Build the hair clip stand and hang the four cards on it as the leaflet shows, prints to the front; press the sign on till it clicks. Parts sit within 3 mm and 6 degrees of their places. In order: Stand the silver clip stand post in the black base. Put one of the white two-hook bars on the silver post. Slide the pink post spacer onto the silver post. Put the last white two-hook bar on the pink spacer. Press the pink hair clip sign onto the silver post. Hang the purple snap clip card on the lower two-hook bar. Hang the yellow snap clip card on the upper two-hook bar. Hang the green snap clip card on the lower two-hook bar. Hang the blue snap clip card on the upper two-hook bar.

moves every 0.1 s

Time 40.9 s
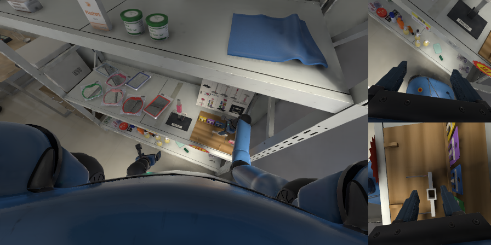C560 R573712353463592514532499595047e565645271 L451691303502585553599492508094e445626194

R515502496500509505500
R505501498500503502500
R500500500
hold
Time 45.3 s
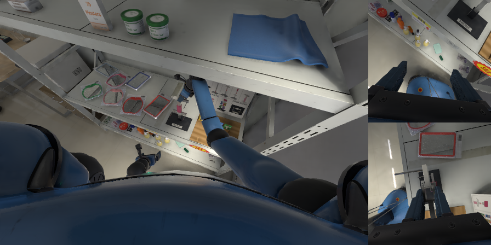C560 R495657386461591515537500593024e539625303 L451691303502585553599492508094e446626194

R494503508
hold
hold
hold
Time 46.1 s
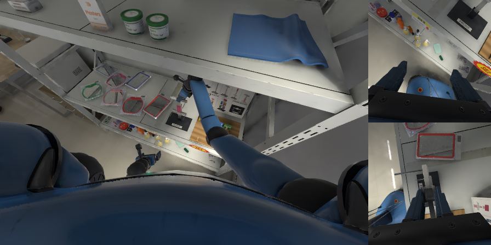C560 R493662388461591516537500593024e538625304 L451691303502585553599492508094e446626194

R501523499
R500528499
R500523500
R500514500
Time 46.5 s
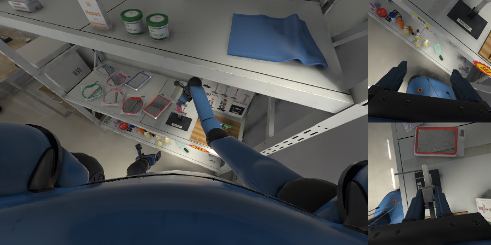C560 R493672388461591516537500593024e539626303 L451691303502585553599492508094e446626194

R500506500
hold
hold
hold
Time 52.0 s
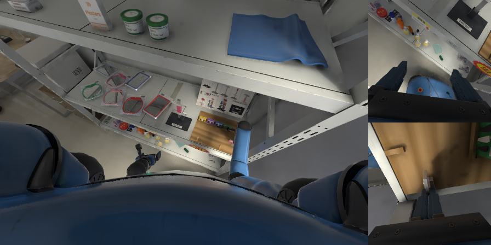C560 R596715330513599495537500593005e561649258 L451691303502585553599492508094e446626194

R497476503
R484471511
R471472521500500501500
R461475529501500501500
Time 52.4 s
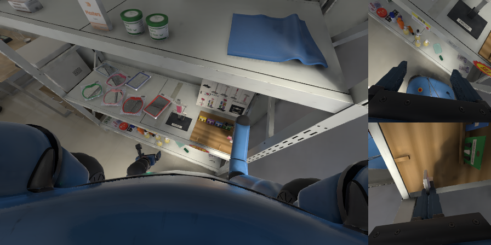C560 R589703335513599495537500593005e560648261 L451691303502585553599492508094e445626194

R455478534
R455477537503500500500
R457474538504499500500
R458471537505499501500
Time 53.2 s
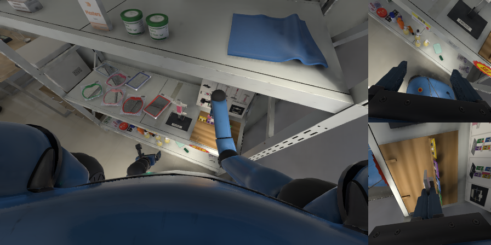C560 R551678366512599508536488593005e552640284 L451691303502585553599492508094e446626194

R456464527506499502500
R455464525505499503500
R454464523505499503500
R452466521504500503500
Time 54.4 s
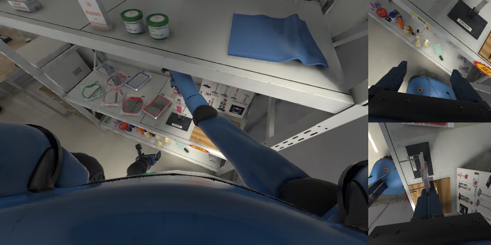C560 R495646389511599500537496593005e522600317 L451691303502585553599492508094e446626194

R491507496494500498500
hold
R500501499500500500500
hold
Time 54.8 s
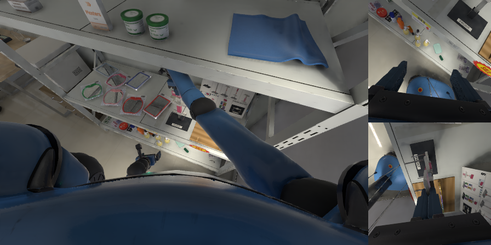C560 R493648388513599495537500593005e520594320 L451691303502585553599492508094e446626194

hold
R500502500
R501506500
R501509500
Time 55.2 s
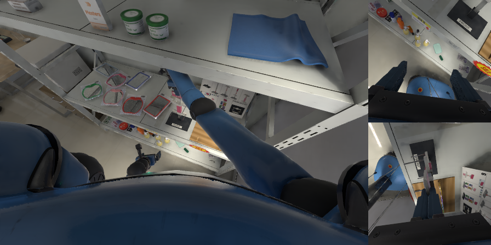C560 R493649388513599494537500593005e520594319 L451691303502585553599492508094e446626194

R501510500
R500509500
R500508500
R500505500
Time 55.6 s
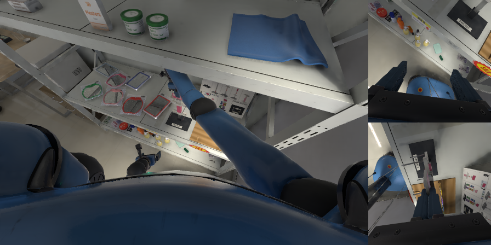C560 R493653389513599494537500593005e520594320 L451691303502585553599492508094e446626194

hold
hold
R500503500
R500506499
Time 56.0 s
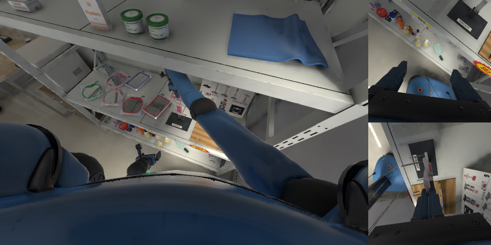C560 R493654389513599495537500593005e520594320 L451691303502585553599492508094e446626194

R501508499
R501512499
R501515500
R501517500
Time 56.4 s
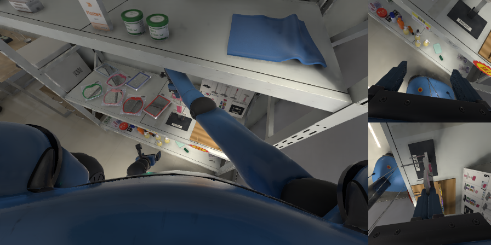C560 R493655390513599495537499593005e519593321 L451691304502585553599492508094e446626195

hold
R502516500
R502511500
R501505500
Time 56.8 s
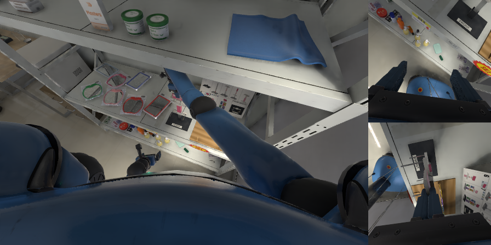C560 R493655390513599495537500593005e519593321 L451691304502585553599492508094e446626195

R501499500
R500494500
R500493499
hold
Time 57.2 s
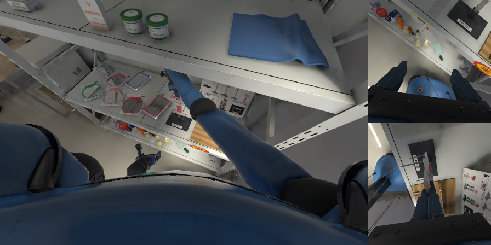C560 R493653388513599494537500593005e520594319 L451691303502585552599492508094e446626193

hold
hold
hold
R500503501
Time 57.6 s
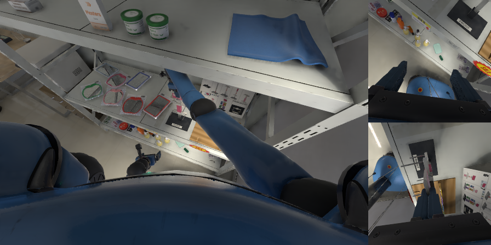C560 R493653388513599495537500593005e520595319 L451691303502585553599492508094e446626194

R500506500500500500517
hold
R500500499
hold
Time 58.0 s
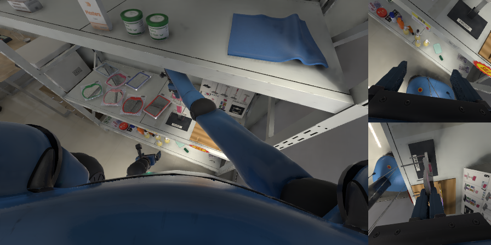C560 R493655389513599495537500593016e520595319 L451691303502585553599492508094e446626194

hold
hold
R500498500
R499488501
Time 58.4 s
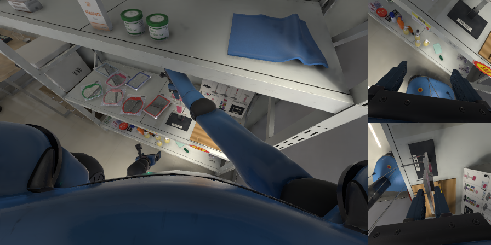C560 R493654388513599495537500593022e520595319 L451691303502585553599492508094e446626194

R501478502500500501500
R514479507502501507500
R531488510504501514500
R545499507505500517500
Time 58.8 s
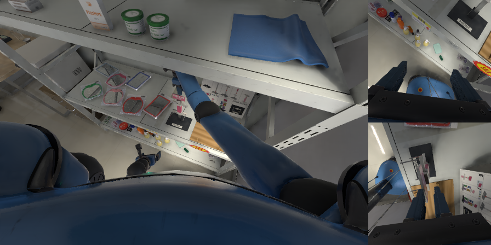C560 R500646391502600498538501593022e527601319 L451691303502585553599492508094e446626194

R554506502506499518500
R555517497506498516500
R553526492505498514500
R549533490504497512500
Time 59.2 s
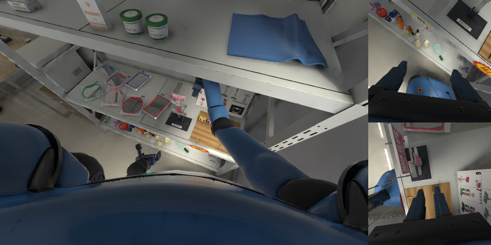C560 R522653390478597507535501594022e545620310 L451691303502585552599492508094e445626194

R545537489504497511500
R542541488503498511500
R541543487503499510500
R539544485503500510500
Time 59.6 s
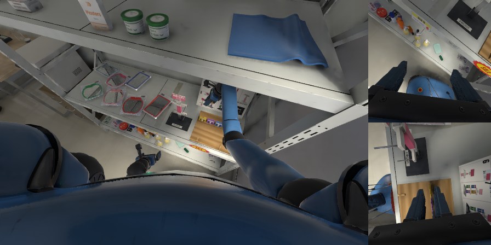C560 R542671385462592511532502595022e559631300 L451691303502585553599492508094e446626194

R537544482504501510500
R534544481504503509500
R531542480504504508500
R524534483503503506500
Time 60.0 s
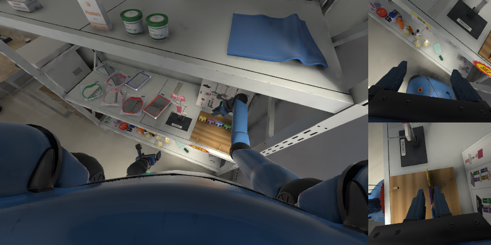C560 R557690377450584518535501594022e567638288 L451691303502585553599492508094e446626194

R516523487502502504500
R508512493501502502500
hold
R500500500
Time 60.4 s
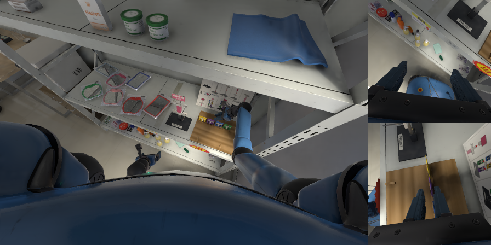C560 R561697373446582521537500593022e569639285 L451691303502585553599492508094e446626194

hold
R500500500
R498507501
R496516502501500500500
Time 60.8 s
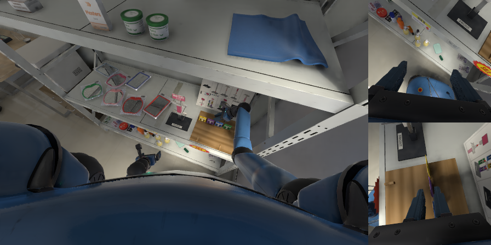C560 R561699373447582521537500593022e569639285 L451691303502585553599492508094e446626194

R496519503
R496519502
R497517501
R498514500
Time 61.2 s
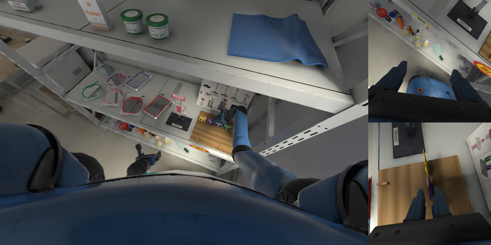C560 R559708374447582522537500593022e569638287 L451691303502585553599492508094e446626194

R499508500
hold
hold
R500499500500500500478
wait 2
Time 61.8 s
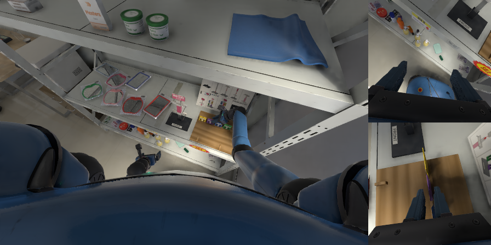C560 R559709374447582522537500593021e569638288 L451691303502585553599492508094e446626194

R500500500
hold
hold
hold
hold
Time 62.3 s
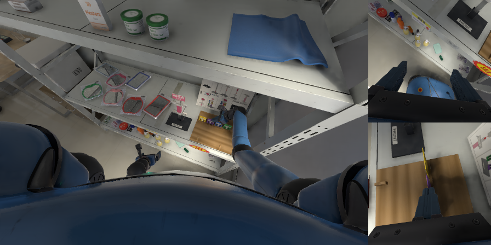C560 R559709374447582522537500593001e569638288 L451691303502585553599492508094e446626194

R500490500
R499480498
R495478488
R487481477
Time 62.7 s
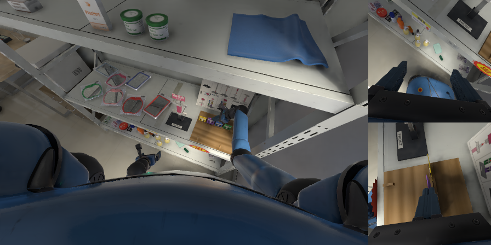C560 R557701370447582522537500593001e567640283 L451691303502585552599492508094e446626194

R470487477500500499500
R454494483
R446498491499500500500
R444500496499500500500
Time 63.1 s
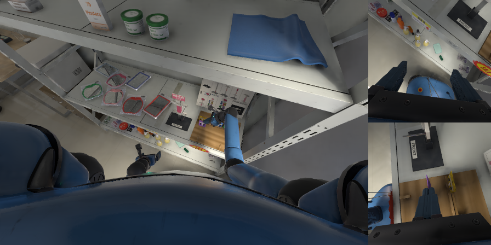C560 R537698365448583521538500593001e560645273 L451691303502585553599492508094e446626194

R444500497
R444499493
R445497490
R447497489
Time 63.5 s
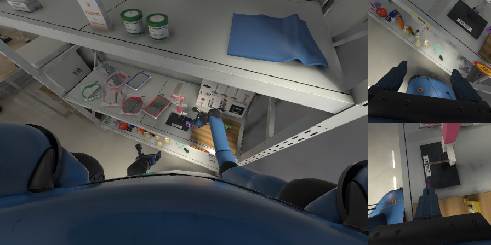C560 R512698362448583521538500593001e553646270 L451691303502585552599492508094e446626194

R455497493501500502500
R466498501
R483498510
R498499515
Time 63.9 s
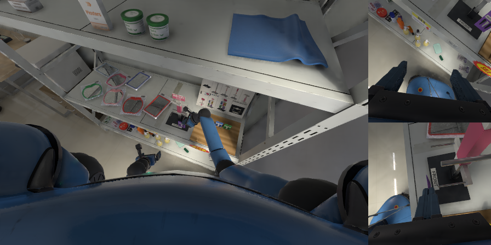C560 R500697363447582522538500593001e550645272 L451691303502585553599492508094e446626194

R503500511
R502499504
hold
hold
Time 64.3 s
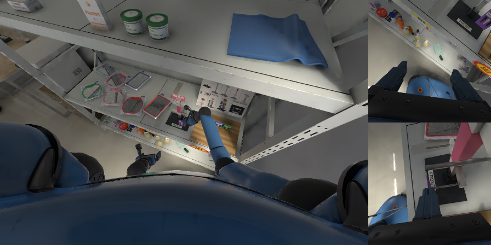C560 R501697365447582522538500593001e549644274 L451691303502585553599492508094e446626194

hold
hold
R502500504
R504500507
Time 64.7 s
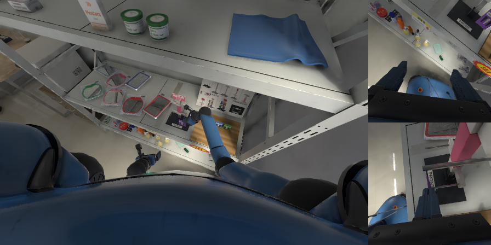C560 R501697366447582522538500593001e549644275 L451691303502585553599492508094e446626194

R504500509
R504500510
R505501513
R507502516
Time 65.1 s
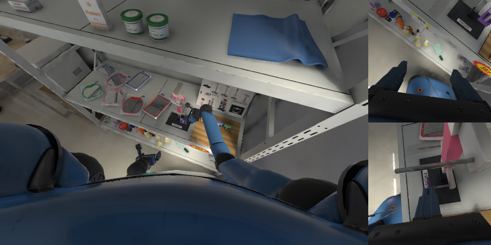C560 R504698372447582522538500593001e549642279 L451691303502585553599492508094e446626194

R506502514
R503503508
R501502503
hold
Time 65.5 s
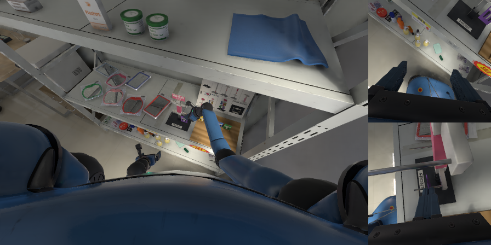C560 R505699375447582522538500593001e549641283 L451691303502585553599492508094e446626194

hold
hold
hold
R500500500500500500517
hold
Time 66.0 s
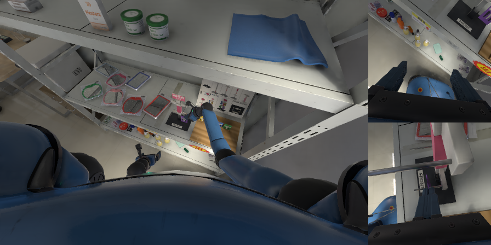C560 R505699375447582522538500593001e549641283 L451691303502585553599492508094e446626194

hold
hold
hold
hold
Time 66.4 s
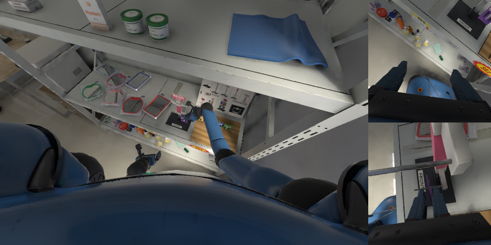C560 R505699375447582522538500593018e549641283 L451691303502585553599492508094e446626194

R503495499
R509487497
R520484498500500500504
R533487502
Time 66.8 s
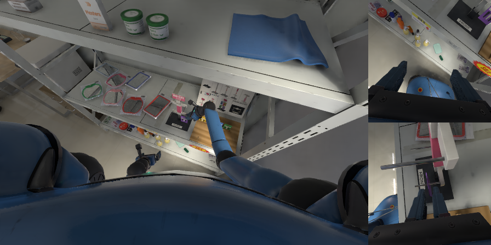C560 R510694374447582522538499593018e551642282 L451691303502585553599492508094e446626194

R543494507499499500500
R550503511
R552509512
R551510509
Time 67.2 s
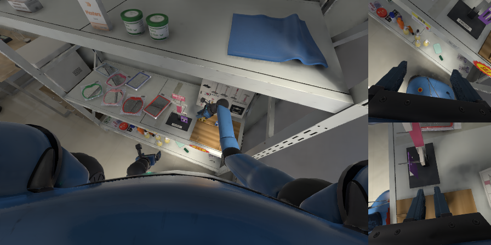C560 R531695378447582521537500593022e558640286 L451691303502585553599492508094e446626194

R543507506
R530504503
R517502501
R507501500
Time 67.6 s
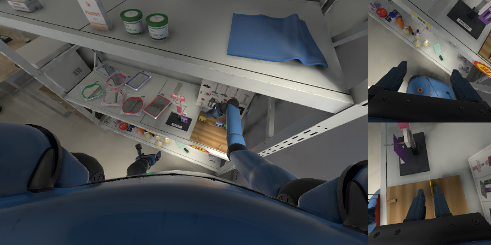C560 R545697379446582521537500593022e563638289 L451691303502585553599492508094e445626194

hold
hold
hold
R498508501
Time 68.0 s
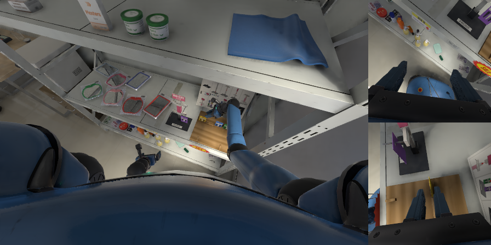C560 R545697379447582521537500593022e563638289 L451691303502585553599492508094e446626194

R496517502
R495520503501501500500
R496519502
R497517501
